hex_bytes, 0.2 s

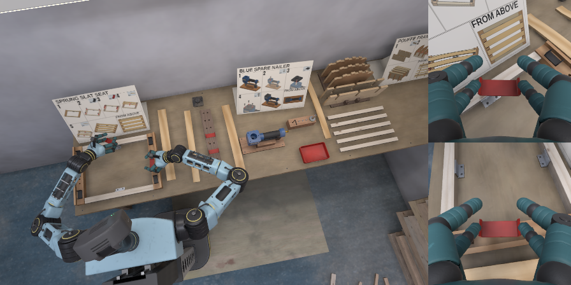R -334 1286 319, -78 63 -5, -6 0 100, 40, tips 19 -28 131, 19 28 131, -19 33 132, -19 -33 132. L -543 1244 435, 34 57 75, 91 -1 -41, 40, tips 19 29 131, 19 -28 131, -19 -33 132, -19 33 132. Base. Camera 1400, 1 95 32, 100 -1 0

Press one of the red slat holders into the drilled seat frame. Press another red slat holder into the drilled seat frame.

7CB7FD7A67FD822805A2F80080080080080080080080080080080080083C85E8108127F6815A3A8008008008008008008008008008008008007BC957852
